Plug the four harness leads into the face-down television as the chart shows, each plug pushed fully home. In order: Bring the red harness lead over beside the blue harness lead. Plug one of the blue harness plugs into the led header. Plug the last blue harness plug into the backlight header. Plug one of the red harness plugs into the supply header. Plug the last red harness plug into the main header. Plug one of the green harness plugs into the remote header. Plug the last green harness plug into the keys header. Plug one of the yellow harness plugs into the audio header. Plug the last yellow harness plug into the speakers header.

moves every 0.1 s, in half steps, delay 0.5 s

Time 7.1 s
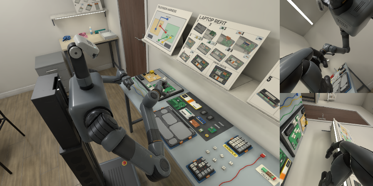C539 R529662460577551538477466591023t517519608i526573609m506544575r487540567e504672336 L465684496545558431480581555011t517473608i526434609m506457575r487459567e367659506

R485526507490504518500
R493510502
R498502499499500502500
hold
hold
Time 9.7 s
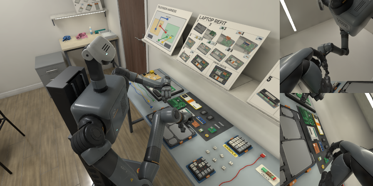C539 R554688395534593485563489577023t517519608i526573609m506544575r487540567e480675310 L533684446495558418516581556011t517473608i526434609m506457575r487459567e460659512

B515499431
B514499435
B513499440
B512499446
B511499453
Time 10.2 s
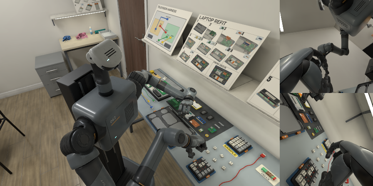C539 R556688358529593476581489558023t517519608i526573609m506544575r487540567e464675298 L550684413473558423531581550011t517473608i526434609m506457575r487459567e494659499

L499500502 B509499459
R499500502 B507499467
B505499475
R501498504 B504499483
L499500504 B502499490
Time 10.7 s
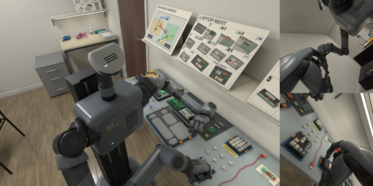C539 R550688328523593470592489537023t517519608i526573609m506544575r487540567e446675290 L556684383456558431542581541011t517473608i526434609m506457575r487459567e523659478

hold
L499498502
hold
hold
hold
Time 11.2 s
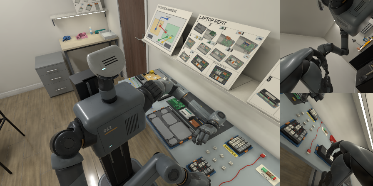C539 R545688315520593468596489528023t517519608i526573609m506544575r487540567e437675288 L557684369449558436546581537011t517473608i526434609m506457575r487459567e535659466

R504506506500498500500 B500500500
R509514516500496500500
R520524528500492500500
R529532538500488500500
R532538543500486500500
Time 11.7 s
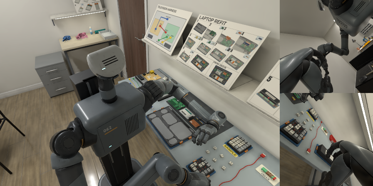C539 R545688315520593468596489527023t517519608i526573609m506544575r487540567e436675288 L557684369449558436546581537011t517473608i526434609m506457575r487459567e536659465

R531540545500484500500
R531540545501484498500
R529536540501486498500
R522526529500490500500
R512516519502494501500
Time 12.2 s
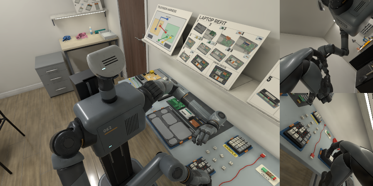C539 R550694322521593469593490534023t517519608i526573609m506544575r487540567e439676290 L557684369449558436546581537011t517473608i526434609m506457575r487459567e536659465

R506508508
hold
hold
R509510493
R518522485
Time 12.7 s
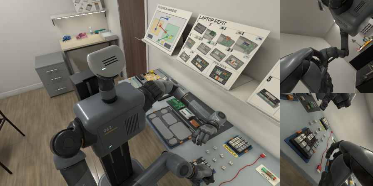C539 R558703332525593472589490545023t517519608i526573609m506544575r487540567e446677295 L557684369449558436546581537011t517473608i526434609m506457575r487459567e536659465

R526534480500502500500
R532542475
R526542480
R514538490
R503532497
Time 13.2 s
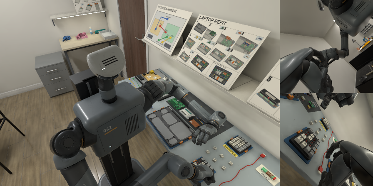C539 R560706332525593473588490546023t517519608i526573609m506544575r487540567e447677296 L557684369449558436546581537011t517473608i526434609m506457575r487459567e536659465

R501524498499502497500
R501514496
R504508495500500500500
R505502493
R505502493
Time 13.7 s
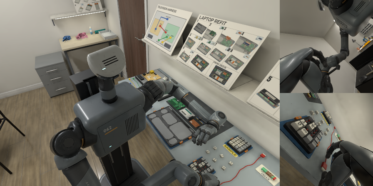C539 R566716328524593473589490545023t517519608i526573609m506544575r487540567e449677298 L557684369449558436546581537011t517473608i526434609m506457575r487459567e536659465

hold
hold
hold
hold
R500506500
